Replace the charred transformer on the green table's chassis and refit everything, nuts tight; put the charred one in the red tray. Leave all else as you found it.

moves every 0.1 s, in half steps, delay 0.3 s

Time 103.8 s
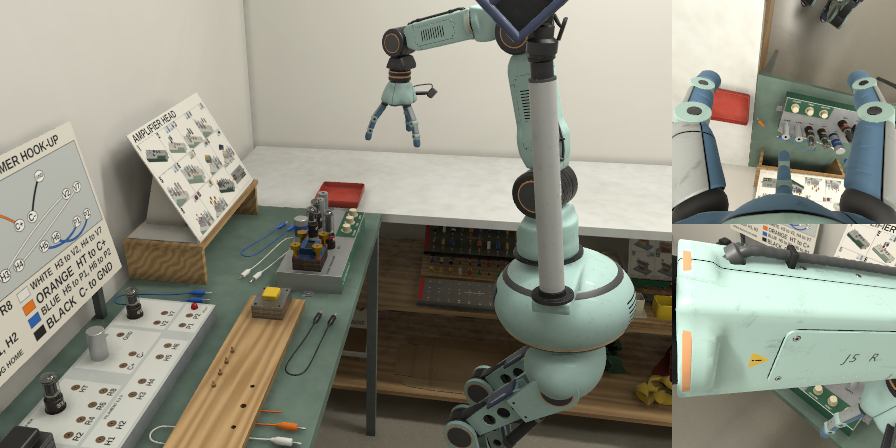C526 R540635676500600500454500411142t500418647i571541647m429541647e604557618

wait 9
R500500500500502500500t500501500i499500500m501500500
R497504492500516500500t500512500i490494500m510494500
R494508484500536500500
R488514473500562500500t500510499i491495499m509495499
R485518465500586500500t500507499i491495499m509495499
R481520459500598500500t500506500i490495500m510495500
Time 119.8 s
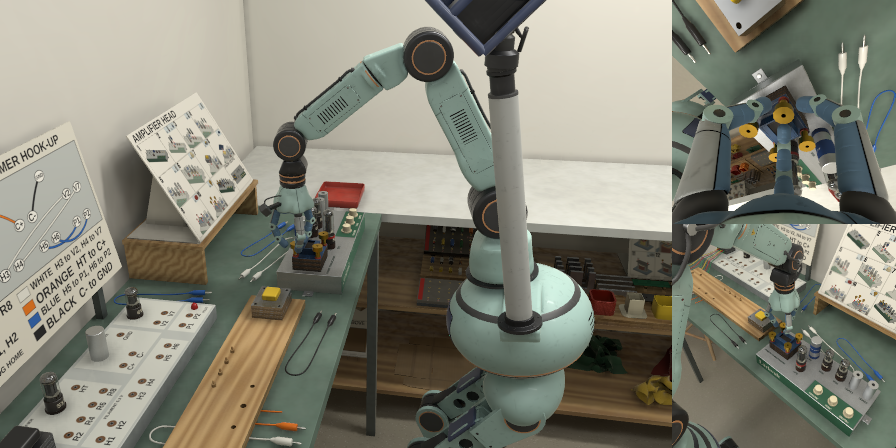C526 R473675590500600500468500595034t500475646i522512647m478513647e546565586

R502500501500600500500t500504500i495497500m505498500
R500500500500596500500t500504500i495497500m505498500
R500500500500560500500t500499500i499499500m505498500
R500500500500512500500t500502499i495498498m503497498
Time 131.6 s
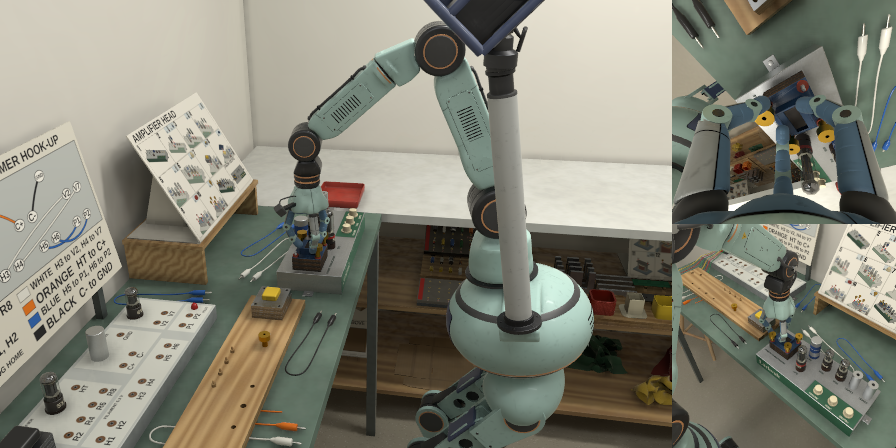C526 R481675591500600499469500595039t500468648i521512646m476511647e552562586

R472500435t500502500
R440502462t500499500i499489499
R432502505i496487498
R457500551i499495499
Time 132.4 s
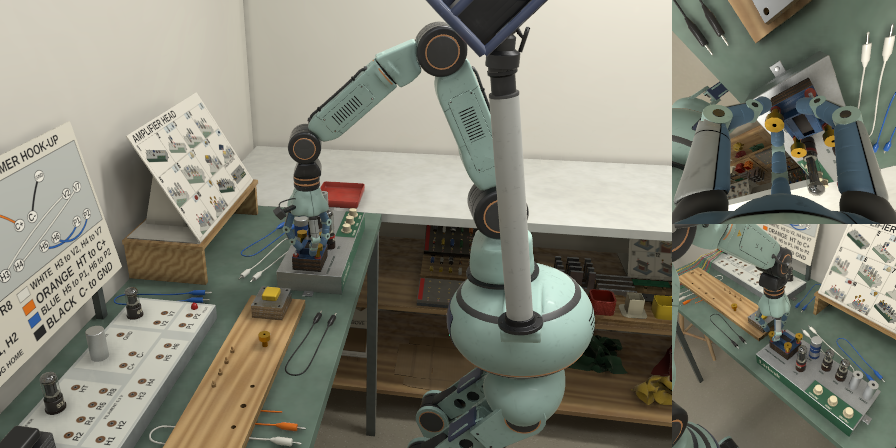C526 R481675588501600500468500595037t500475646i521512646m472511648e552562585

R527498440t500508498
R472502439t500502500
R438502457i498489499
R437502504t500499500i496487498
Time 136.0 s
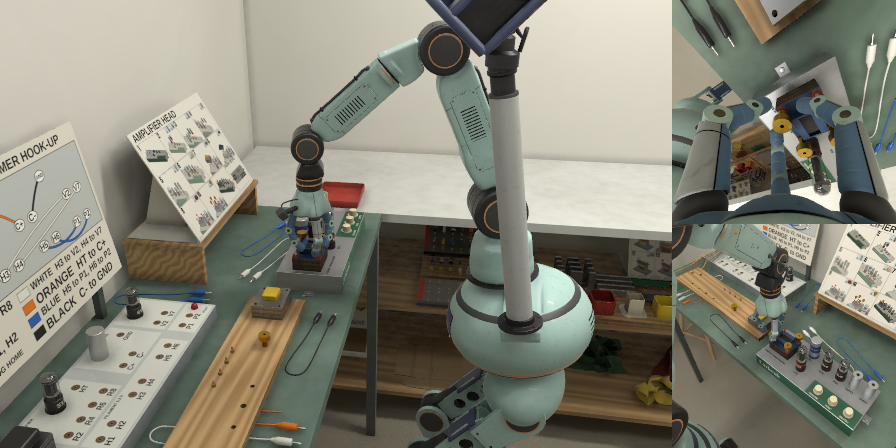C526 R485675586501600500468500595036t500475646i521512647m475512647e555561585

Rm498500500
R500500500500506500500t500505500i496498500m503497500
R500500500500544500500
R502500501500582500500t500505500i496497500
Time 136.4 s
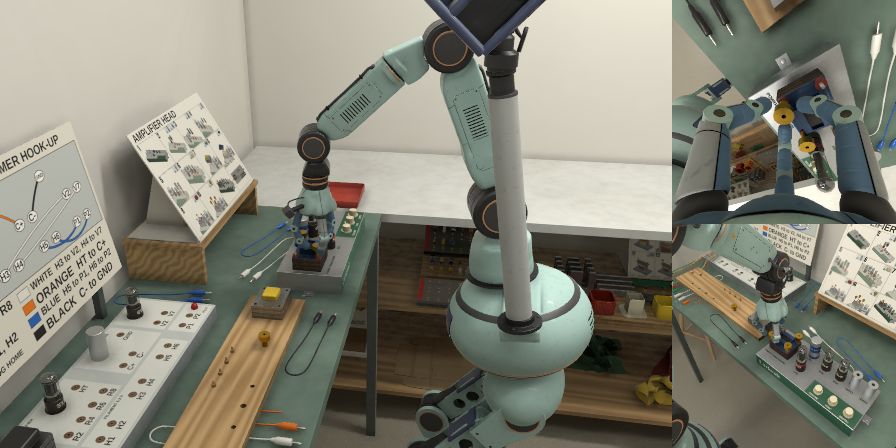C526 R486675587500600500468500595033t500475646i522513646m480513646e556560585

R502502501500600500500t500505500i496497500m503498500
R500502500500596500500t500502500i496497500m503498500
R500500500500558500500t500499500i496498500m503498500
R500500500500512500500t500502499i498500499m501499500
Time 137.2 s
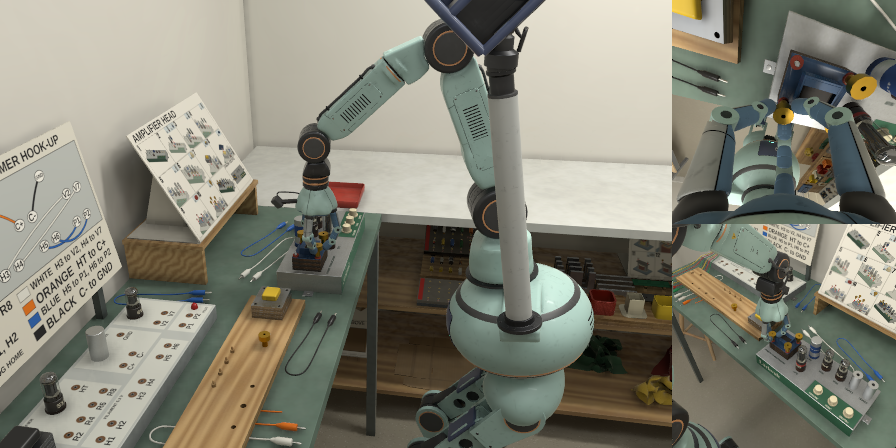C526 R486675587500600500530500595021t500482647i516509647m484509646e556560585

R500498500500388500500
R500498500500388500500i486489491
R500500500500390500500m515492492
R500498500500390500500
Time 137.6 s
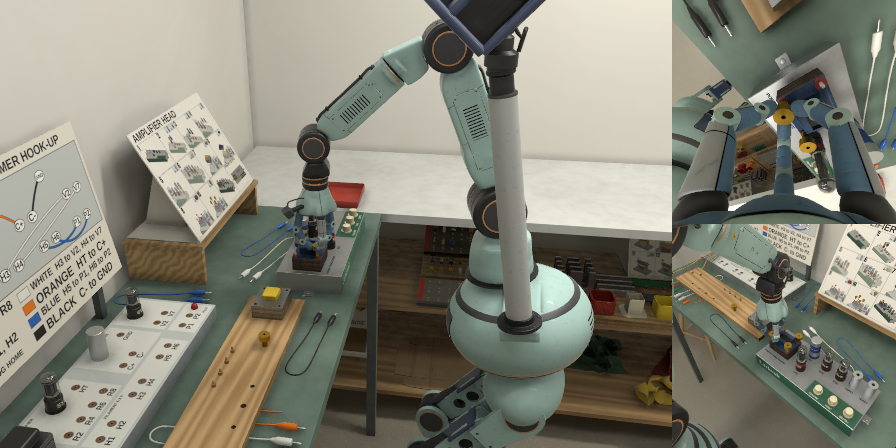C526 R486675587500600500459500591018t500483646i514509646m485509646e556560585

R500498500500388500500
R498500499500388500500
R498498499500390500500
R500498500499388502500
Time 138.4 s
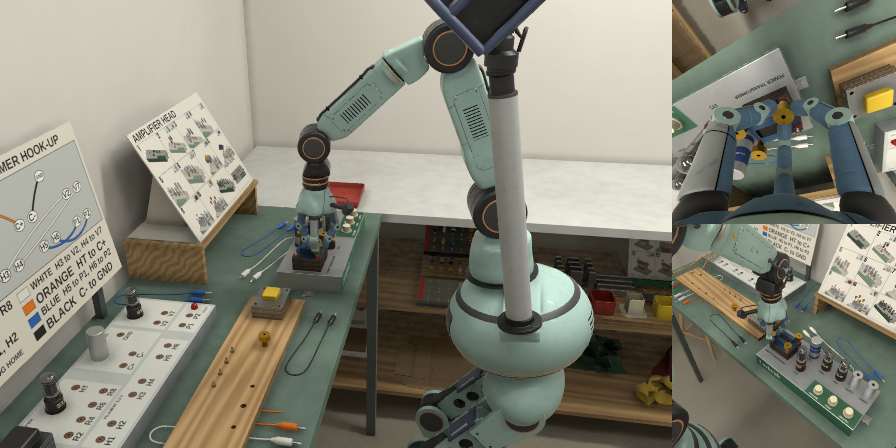C526 R486675587500600500414500450018t500483646i515509646m486509646e556560585

R500500500500388500500
R501498498500390500500
R501498498500390500500
R500500500500390500500
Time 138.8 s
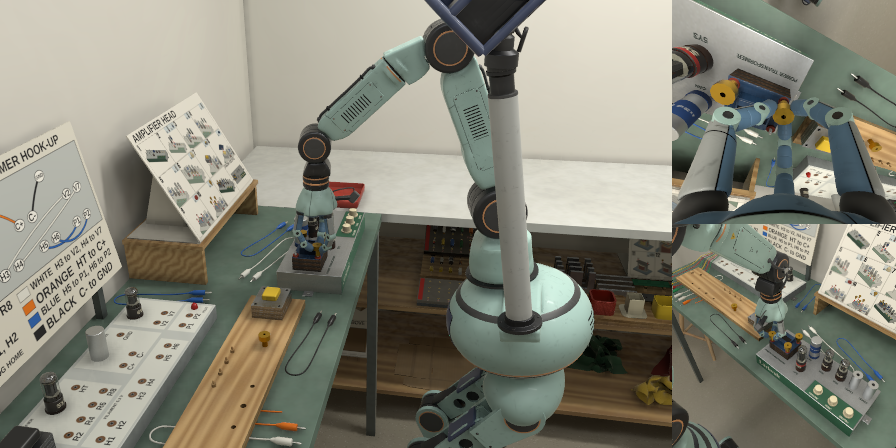C526 R486675587500600500480500402018t500483646i515509646m486509646e556560585

R500498500502390501500
R500496500502394501500
R500494500500430500500
R500492500500468500500
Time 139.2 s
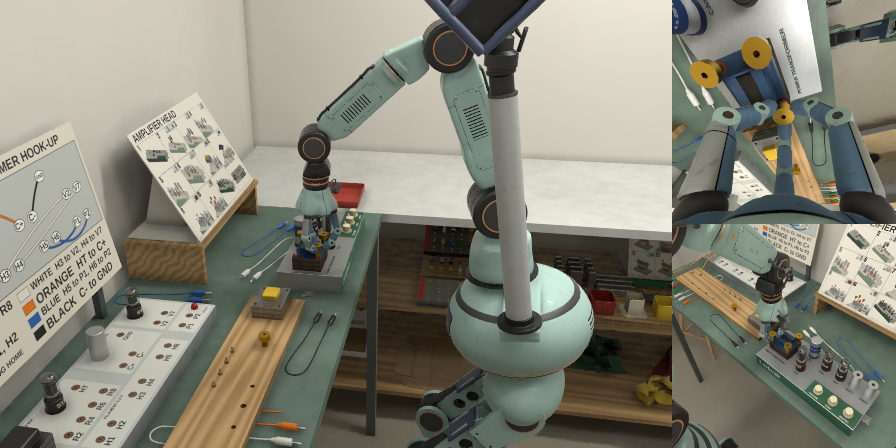C526 R486675587500600500559500419018t500483646i515508646m486509646e556560585

R500492500500488500500
hold
hold
R501498498500502500500t500510495i489492494m511494494
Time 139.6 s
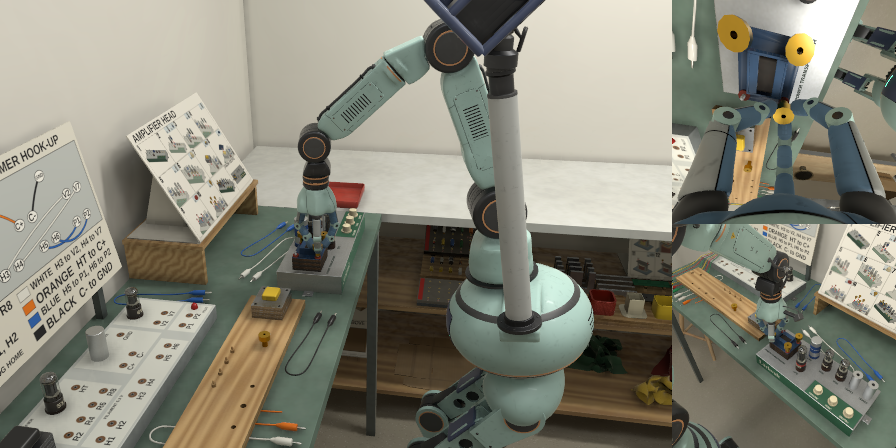C526 R486675587500600500588500453019t500483646i515508646m486509646e557560585

R501500498500510500500t500503498i496497498m504498498
R500500500500546500500t500499500i501501500m499500500
R500500500500582500500t500497500i502502500m497501500
R500500500500600500500t500495500i504503500m495502500
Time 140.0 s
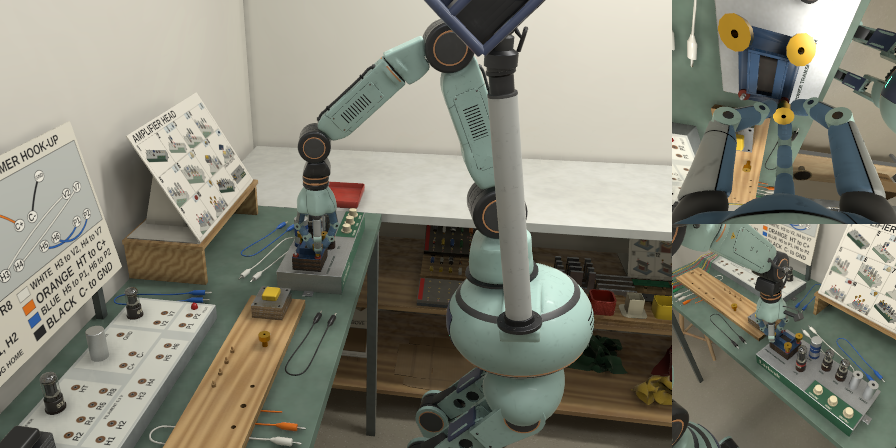C526 R486675587500600500587500450019t500482646i516508646m486510646e557560585

R500500500500602500500
R500500500498604499500i502501500
R500500500498604499500i501501500m498500500
R500500500500606500500
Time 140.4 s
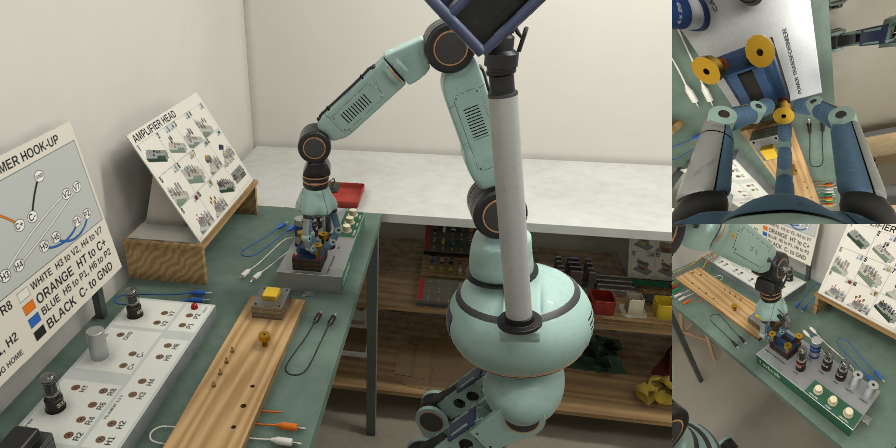C526 R486675587500600500544500410027t500478647i519511647m482511646e557560585

R498500499500602500500
R498500499500604500500
R500500500500596500500
R500500500500562500500
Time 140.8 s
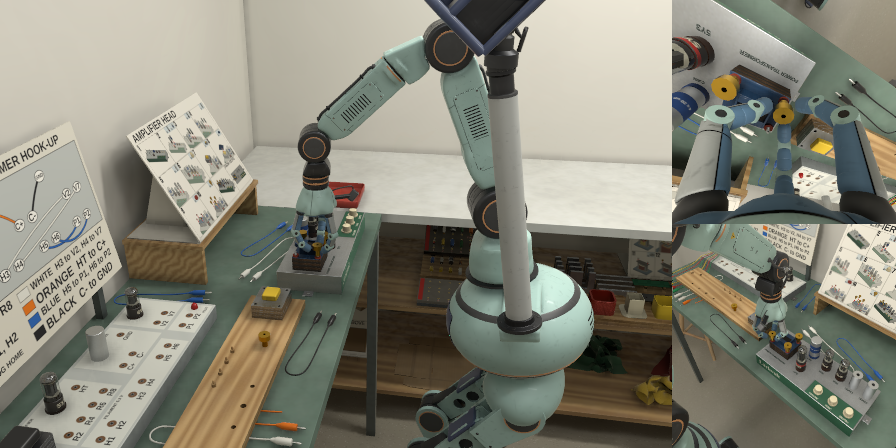C526 R486675587500600500468500405031t500477647i520512647m480512646e557560585

hold
hold
hold
Rt500505500i496497500m503498500
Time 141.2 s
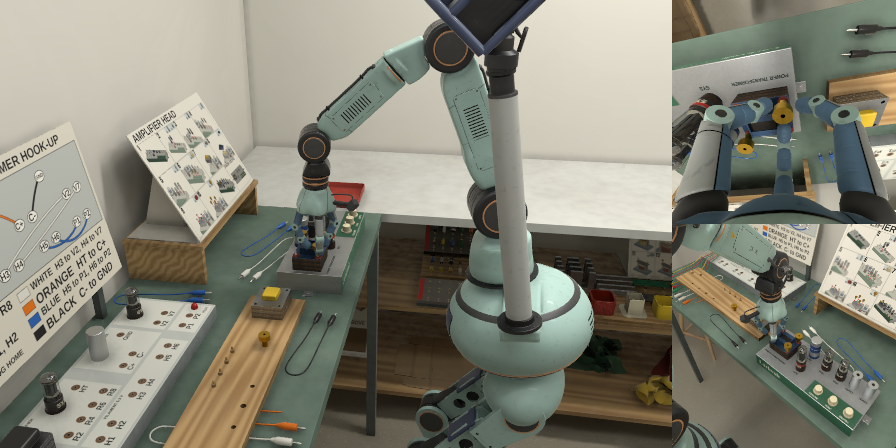C526 R486675587500600500422500437031t500477647i520512647m480512646e556560585

hold
R500502500t500505500i496497500m503498500
Rt500499500i495498500m503498501
Rt500499500i495498500m503498501
Ri499500500m504498500
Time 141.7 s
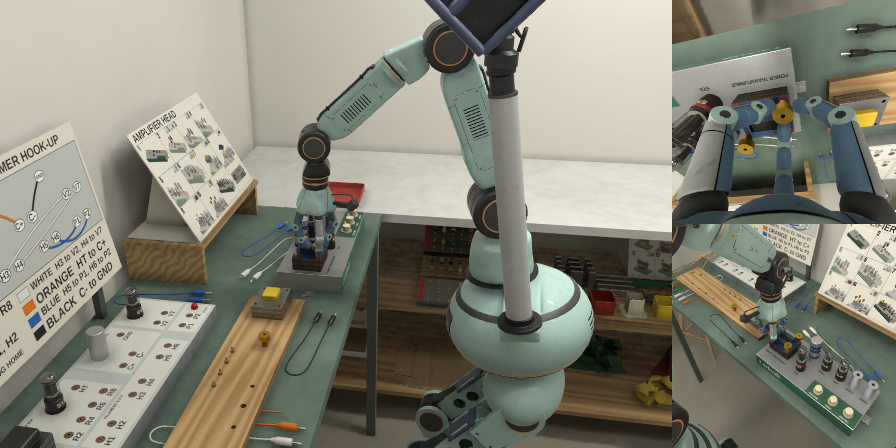C526 R486675587500600500422500437024t500480647i517510647m482510646e556560585

Rt500505498i495498497m504498497
Rt500510496i489494494m510495494
Rt500511495i488493493m511494493
Rt500509496
hold
R500498500m510494495
R500498500500498500500
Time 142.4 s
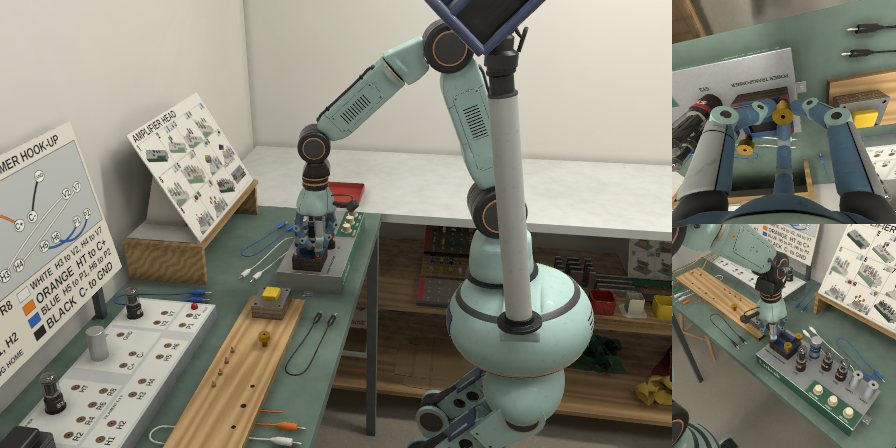C526 R486675587500600500422500437019t500481646i514508646m485509646e556560585

hold
R500498500500476500500
R500498500500436500500
R500498500500408500500
R500498500500400500500t500510496i488492493m512495494
R500498500500400500500t500511495i487491492m514494493
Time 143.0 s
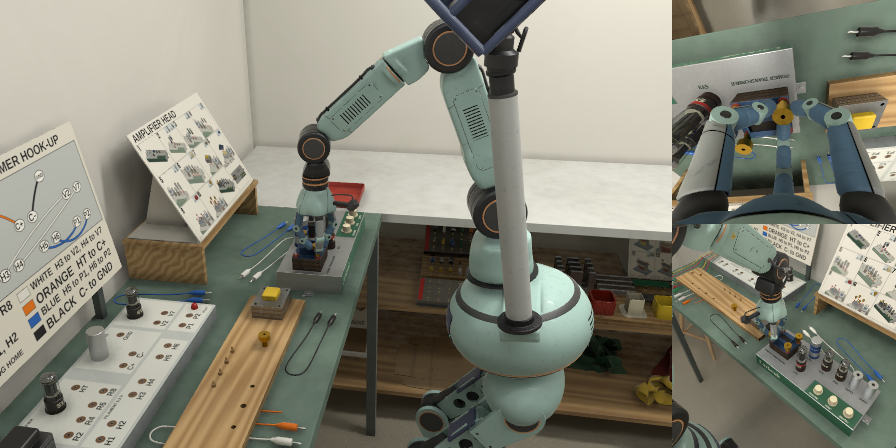C526 R486675587500600500432500427019t500481646i514509646m484508646e556560585

R500498500500398500500t500512495i485490492m515493493
R500498500500398500500t500513495i484490491m516493492
R500498500499400502500
R500498500499400502500
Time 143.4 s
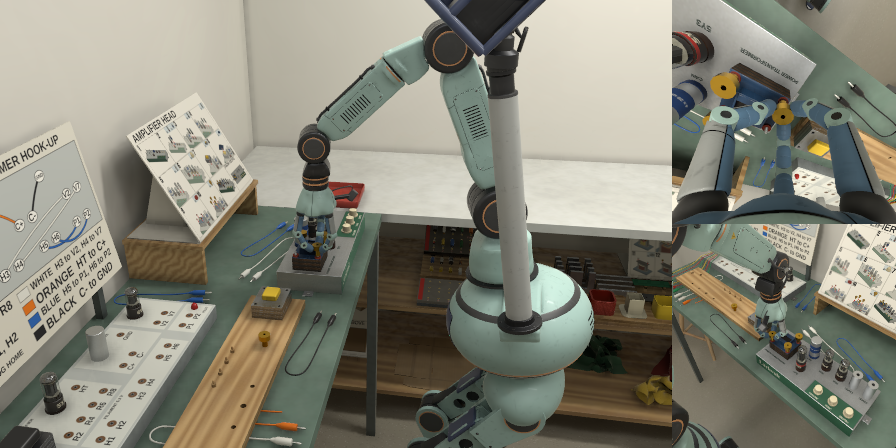C526 R486675587500600500491500400019t500482646i514509646m485508646e556560585

R502498501502400501500
R500496500502418501500
R500496500500454500500
R500496500500482500500
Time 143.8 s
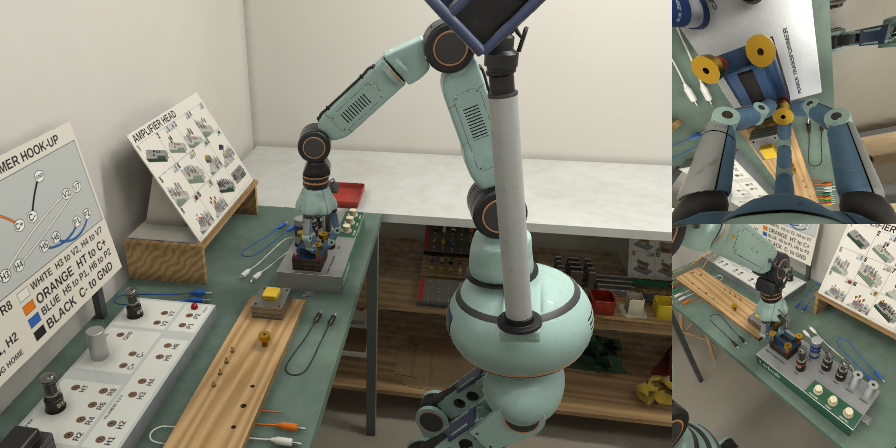C526 R486675587500600499562500421018t500482646i514509646m485509646e557560585

R500498500500494500500t500510495i487491492m513493493
Rt500508496i489492494m511495495
hold
Rt500509496i489493494
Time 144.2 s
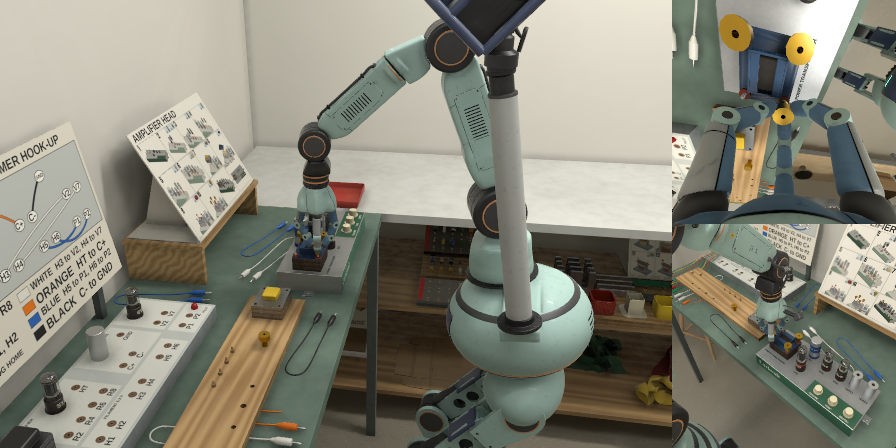C526 R486674587500600500588500453018t500482646i514509646m485509646e557560585

R499492497500502500500
R496480494500506500500
R485478476500520500500
R467488448500544500500
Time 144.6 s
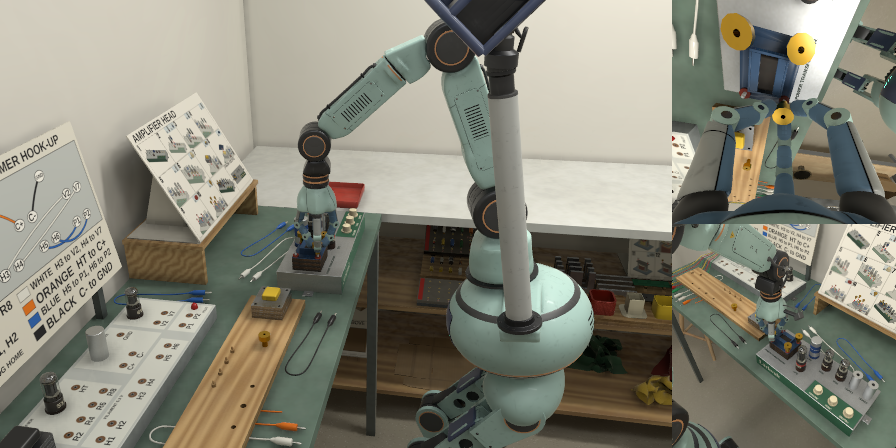C526 R486674587500600500588500453019t500482646i514508646m485509646e557560585

R453496424500562500500
R446500414498570499500t500510495i487492493m512494494
R446500414498572499500t500512495i485491492m514493493
R445500414498572499500t500513494i484490491m515492492
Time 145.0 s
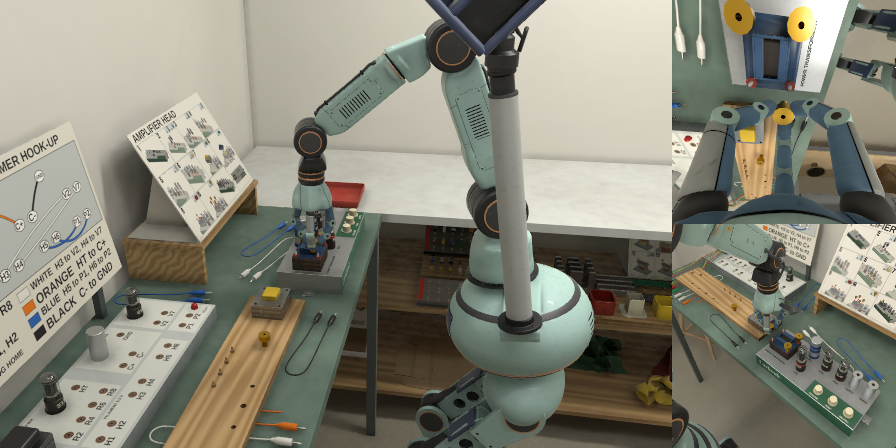C526 R482670581500600500579500438019t500482646i514508646m485509646e556560584

R445500414499572502500
R446500414499572502500
R445498412497574501500
R445500414497572501500
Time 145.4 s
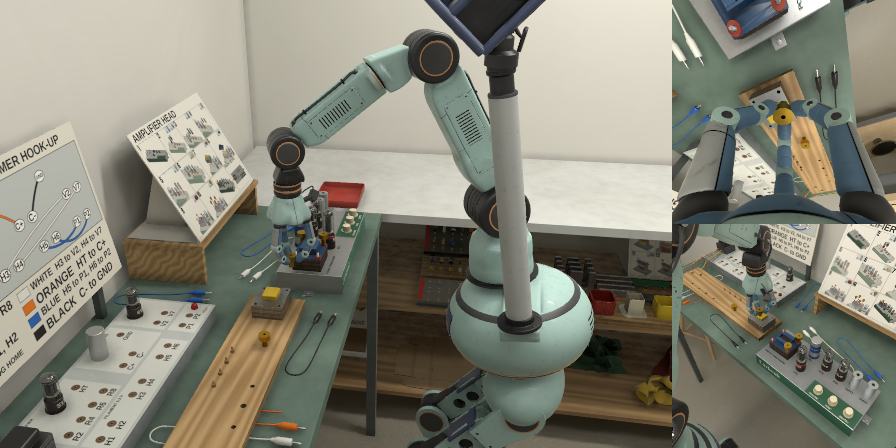C526 R470670562501600500536500407019t500482646i514509646m485509646e545565579

R445504414499572502500
R446506416500572500500
R451524423498566499500
R462554439497552501500
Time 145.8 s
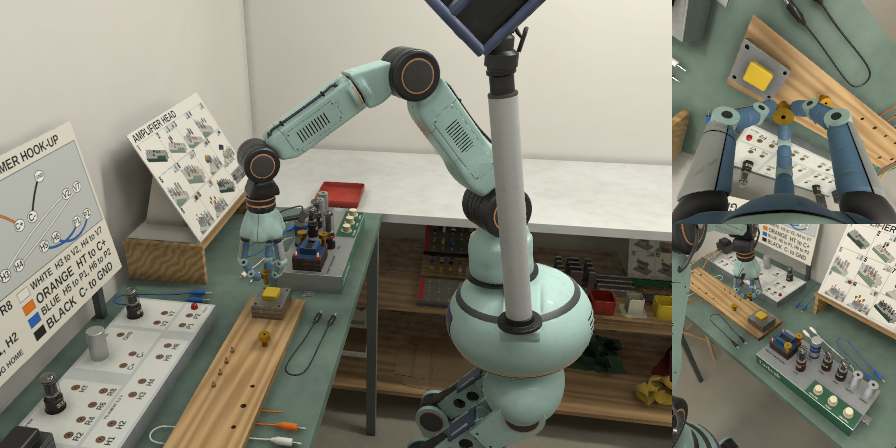C526 R458670543500600500482500402019t500482646i514509646m485509646e534573570

R474578460499534502500
R490586484499514502500
R498578499
R501554503
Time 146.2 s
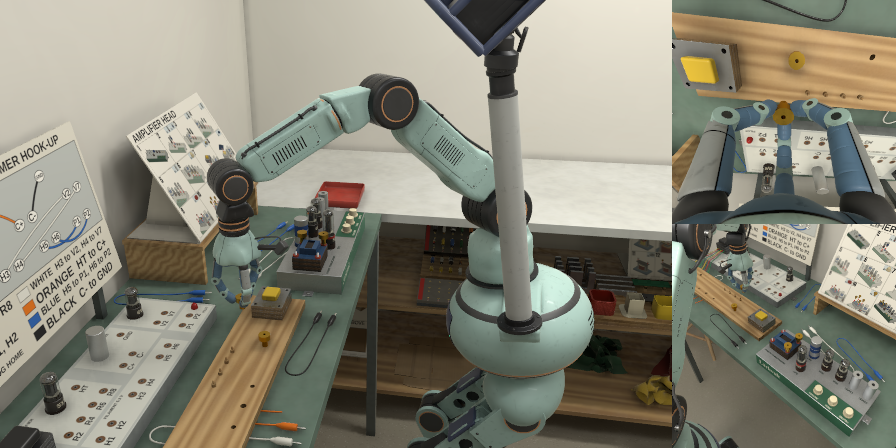C526 R448676526501600501439501421019t500482646i514509646m485509646e523584560

R501532503
Rt500511495i486491492m513494494
R500502500t500509496i489493494m511496495
Rt500510495i487492492m512495494
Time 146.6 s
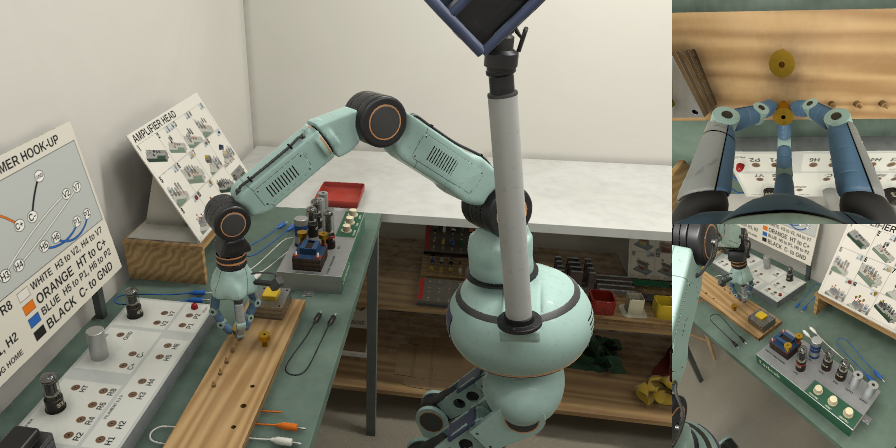C526 R447693524500600500434500425019t500482646i514509646m485509646e517591557

Rt500511495i485491492m514494493
Rt500506497i492495496m507497497
Rt500500501i500500501m500499500
Rt500498500i502501500m498501500
Rt500496500i504502500m497502500
Rt500496500m497502500
Rt500497500
Ri503501500m498501500
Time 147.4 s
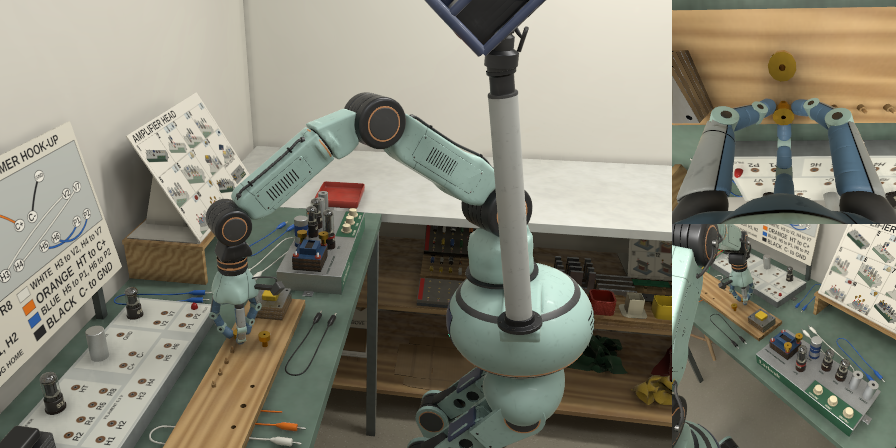C526 R447694524500600500434500425024t500480646i516510647m483510646e517591557

hold
Ri502501500m499500500
R500498500m499500500
R500490500t500499500
R500476500
R502452501
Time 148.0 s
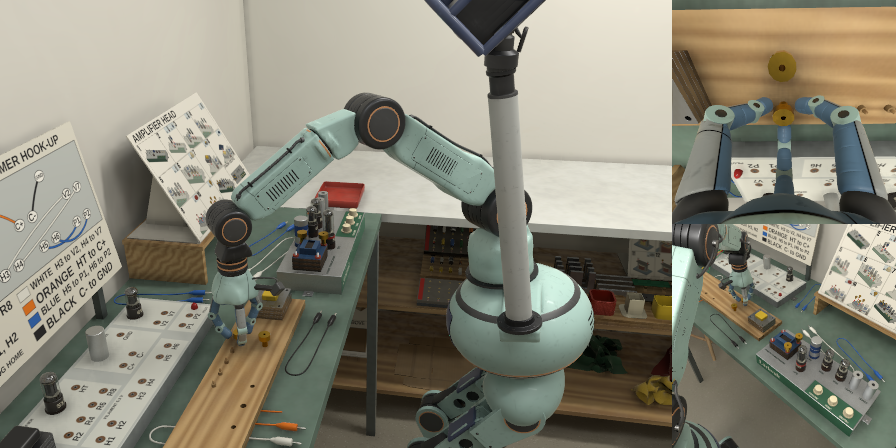C526 R447694524500600500434500425031t500477646i520512647m480512646e517591557

R501426503
R505414518
R516418542500498500500
R525440566
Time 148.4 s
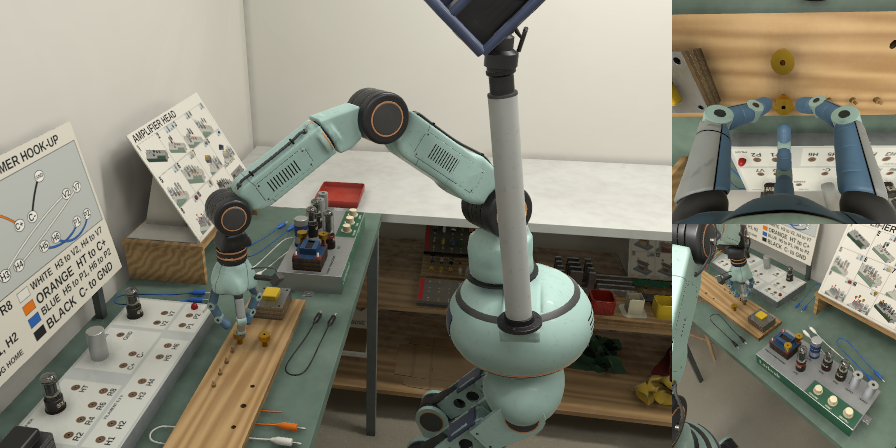C526 R447686525500600500434500425032t500476646i520512647m480512646e519589558

R530468584500496500500
R533490596501496498500
R534498599501496498500
R534500599
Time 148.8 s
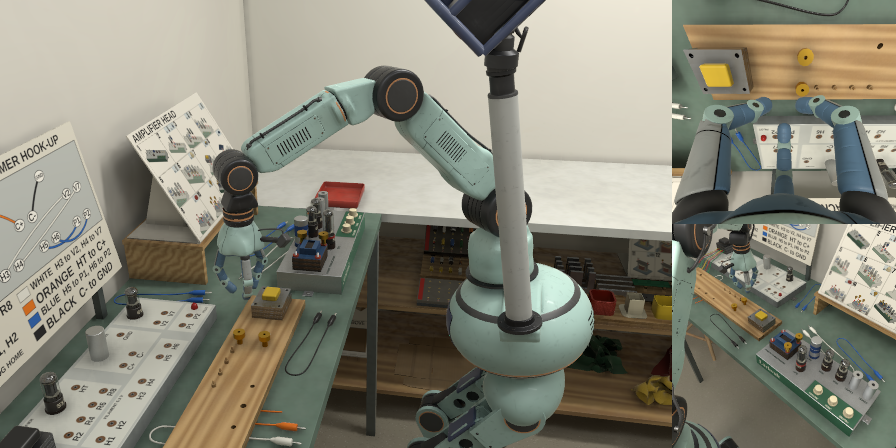C526 R452670538499600500436499423032t500476646i520512647m480512646e529577567

R534500599503498499500
R535500597503496499500
R534500594
R535500597501496498500
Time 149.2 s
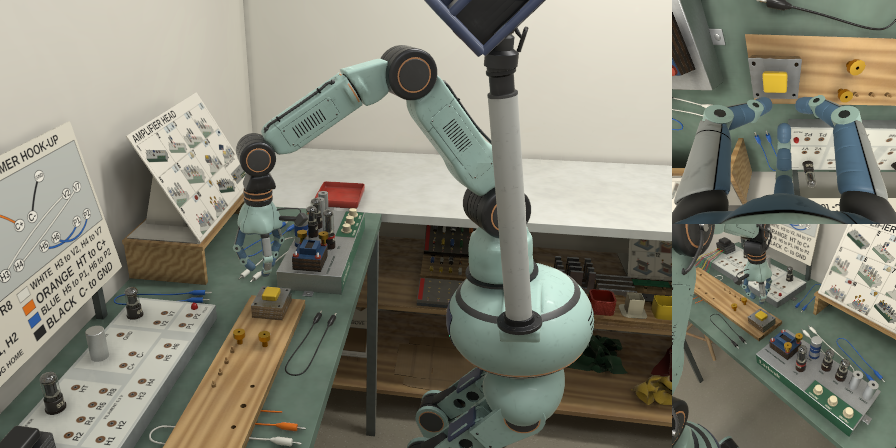C526 R459670560500600500437499422032t500476646i520512647m480512646e537570577

R535500597
R534500599502496501500
R533500596502496501500
R532502594503496499500
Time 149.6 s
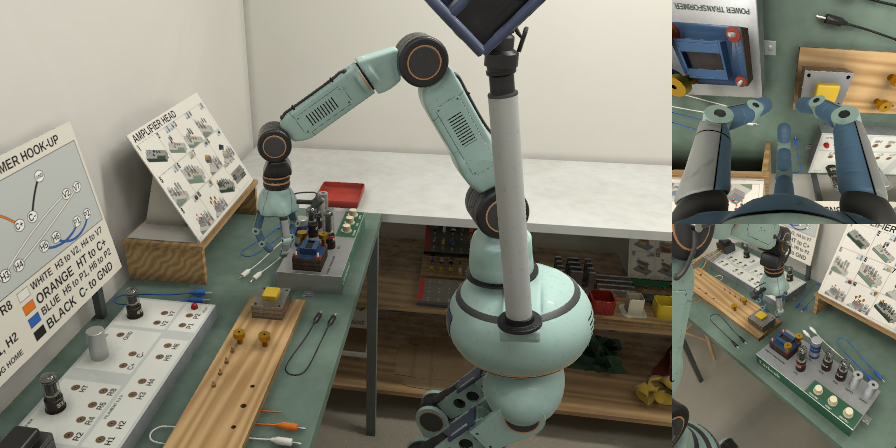C526 R467670581500600499440499420032t500476646i520512647m480512646e544566584

R531506591
R524514568501498498500
R511526534
R501528507
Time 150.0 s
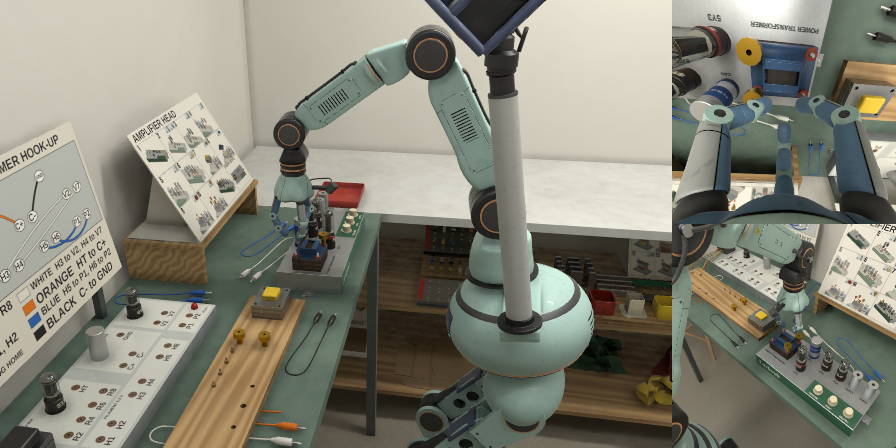C526 R474671602500600500442500419032t500476646i520512647m480512646e549564589

R500514500502500501500
hold
hold
hold
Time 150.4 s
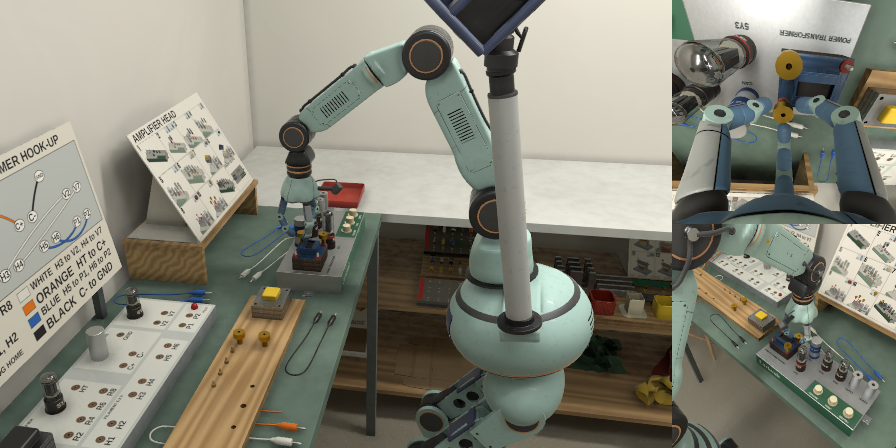C526 R476675606500600500442500418032t500476646i520512647m480512646e547564590

R477500492506500492500
R465500491508500486500
R485500518507500490500
R521500542t500504499
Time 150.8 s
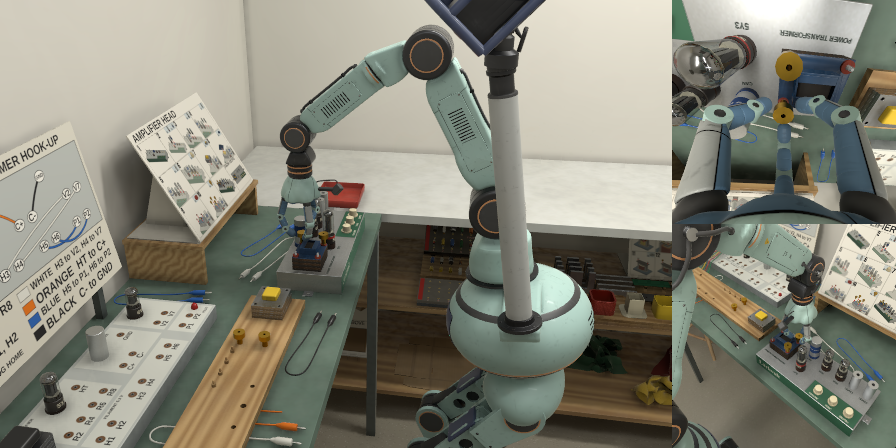C526 R476675606500600501442501418032t500476646i520512647m480512646e547564590

R548500520
R554500483t500501500i498494499
R525500454i496492498
R489500442i499497499
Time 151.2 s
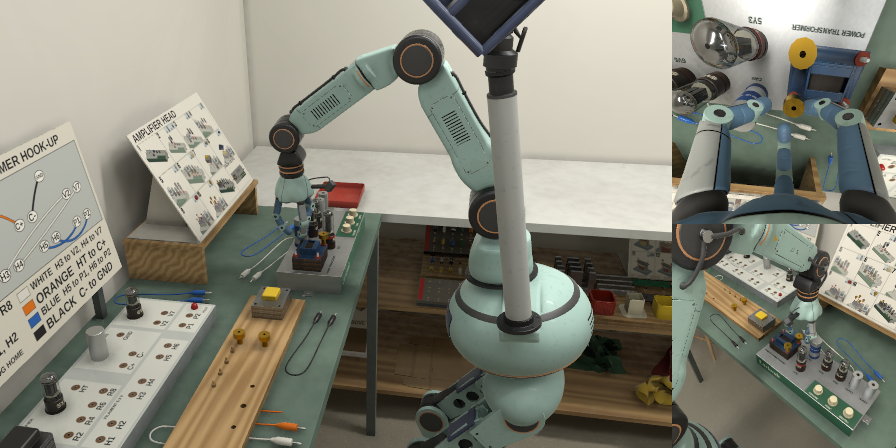C526 R475675610506600504442507419037t500476646i522522648m480512646e543567591

R457502463i501498500m510500498
R443500501m509500498
R456500539m503500500
R480502559t500512497m501501500
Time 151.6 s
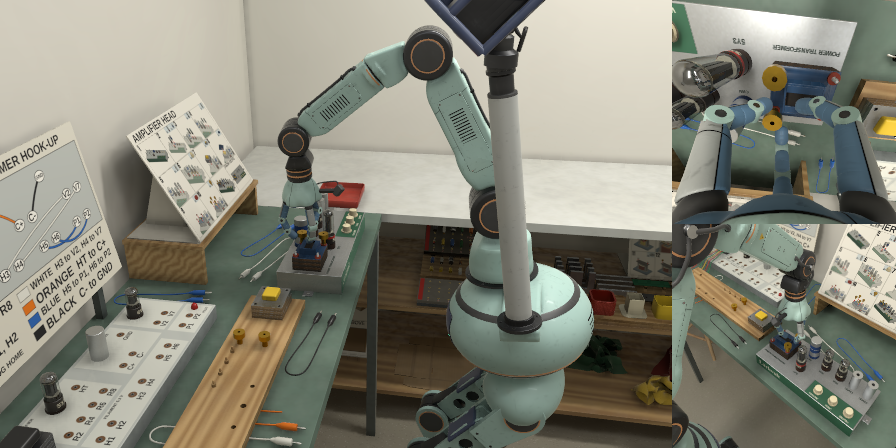C526 R476675601507600505442508419034t500474647i520512646m477512647e545565588

R527502543t500510497m499500500
R559498516t500502499
R556500479t500499500i500491499
R528500453t500498501i498491499
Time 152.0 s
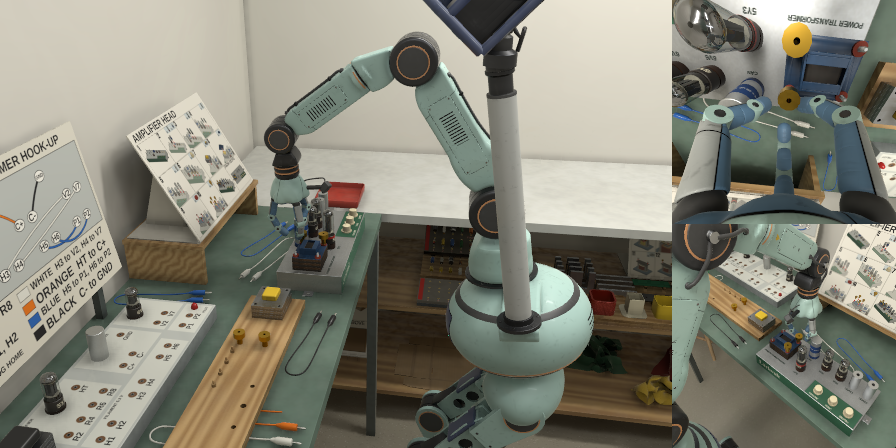C526 R473675609506600504442507419034t500477646i520520647m480512646e543567591

R484502447i499498500
R454502460m511501498
R447500500m510501498
R453500540m503501500
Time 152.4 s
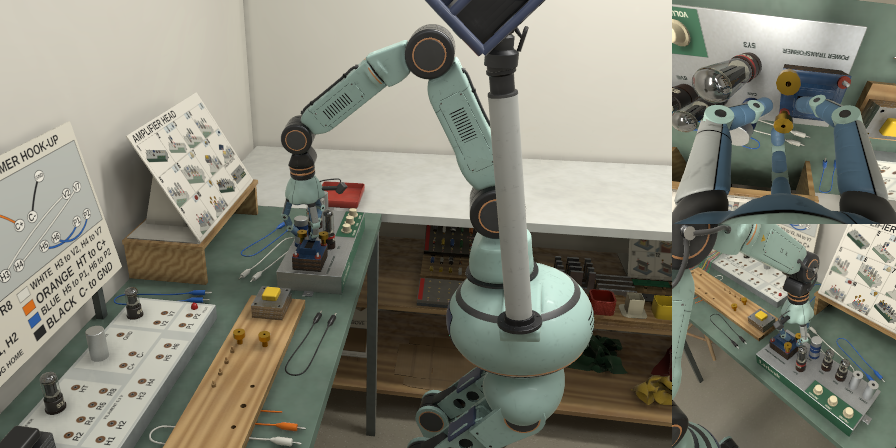C526 R478675603506600505442507419036t500476647i521512647m472511648e547564589

R483502556t500512497
R527502547t500510497
R556498512t500502499m499500500
R560500479t500499500i499493499
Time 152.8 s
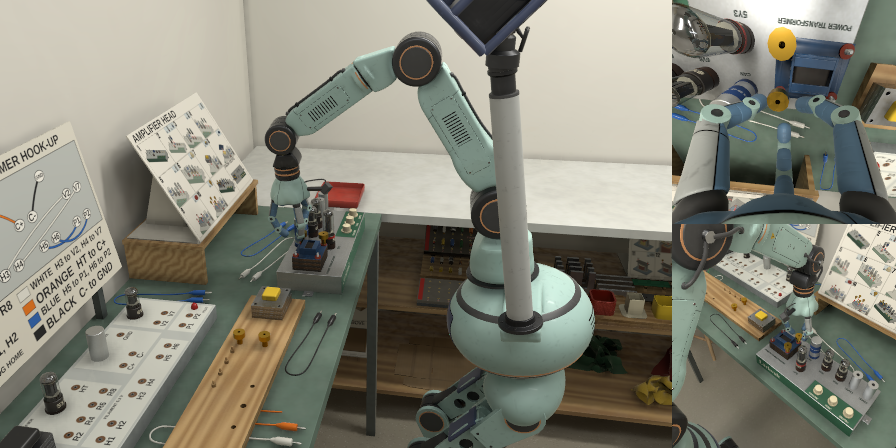C526 R471675606507600505442508419033t500473648i521512647m480512646e541568590

R525500454i497491498
R487500441i500497499m504500499
R457502463i501498500m510500498
R444500503m508500498
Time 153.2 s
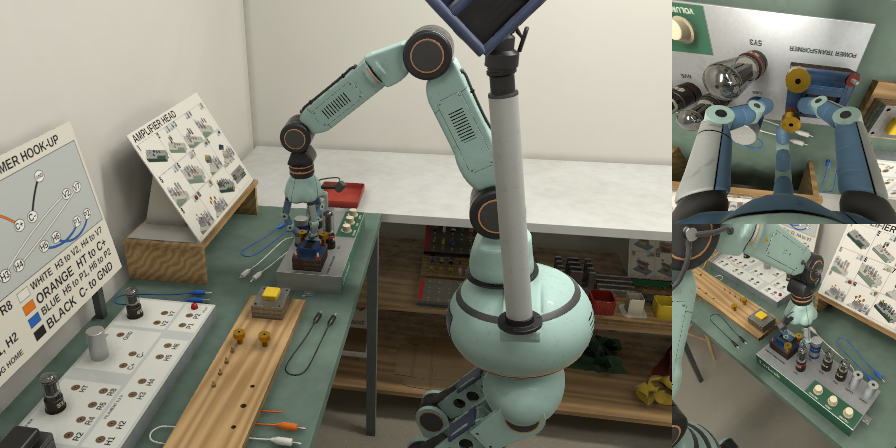C526 R480675606506600505442507419037t500477646i520514647m469510648e548564589

R457500542m503500500
R480502559t500512497m501501500
R525502542t500509498
R559498516t500502500
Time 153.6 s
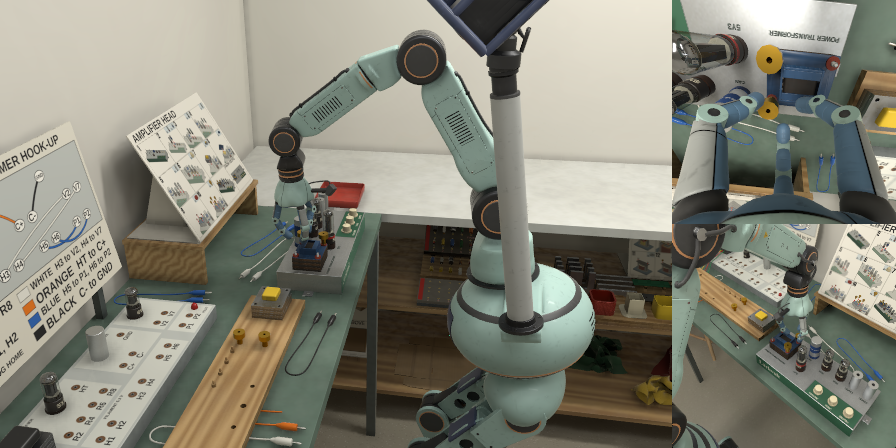C526 R472675605507600505442508419036t500470648i521512647m480512646e542568590

R557500480t500499500i498494499
R528500451i497492498
R484502447t500499500i499497499
R454502460i501498500m511501498
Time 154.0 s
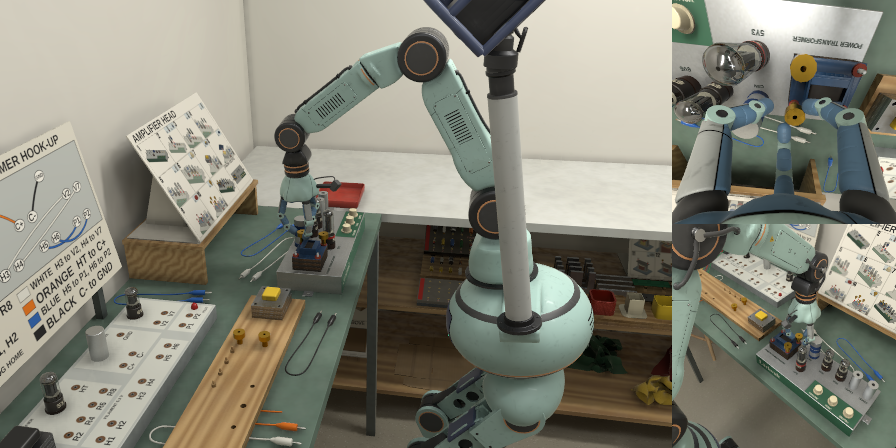C526 R479675609506600504442507419033t500478646i522516647m479512646e545566591

R446500502m509500498
R452498542m503500500
R483502556t500512497m500501500
R528504545t500509498
